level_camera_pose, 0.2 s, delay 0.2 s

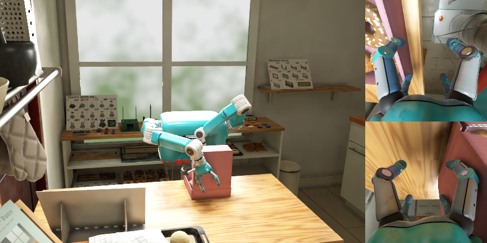R 147 773 1612, 38 92 7, 52 -27 81, 98, tips 0 -56 124, 55 0 123, 0 56 123, -56 0 123. L 125 830 1951, 2 100 -9, -83 7 55, 102, tips 0 57 123, 58 0 123, 0 -58 124, -58 0 123. Base. Camera 891, 0 27 96, 100 -2 0
R537693653538592507552473581098t500500500i500500500m500500500r500500500 L531707738502600491417507555102t500500500i500500500m500500500r500500500 B500500500

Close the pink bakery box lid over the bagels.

R537693654536593507552474582098i501500500m500501500 L532710735502599489417508555102t500500501r499500500
